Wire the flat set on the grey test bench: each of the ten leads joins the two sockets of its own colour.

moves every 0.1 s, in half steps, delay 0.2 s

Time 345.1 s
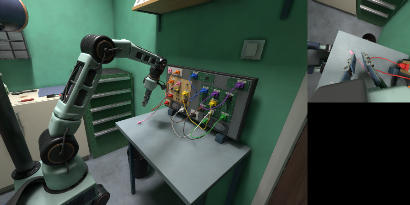C522 R487586463471594520527488596024e453504383

R483538489493464495500
R480540490493466497500
R480542490493466497500
R480542490493470495500
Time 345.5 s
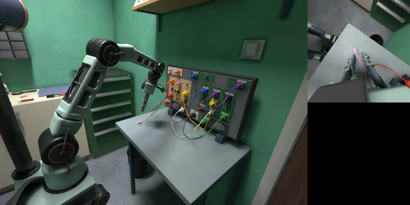C522 R484594461471595506500494600024e455507387

R483538494495480496500
R486532497498490499500
R493520497500496500500
hold
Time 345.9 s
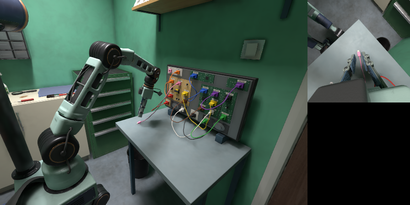C522 R480603459473596496481498598024e456509390

hold
hold
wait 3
R500506500
R500514500498502499500
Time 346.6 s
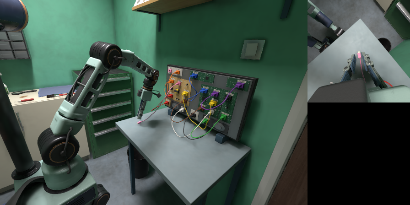C522 R479605459473596496480498598024e456509390

R500522500
R503526499
R504526500500502500500
R506524502
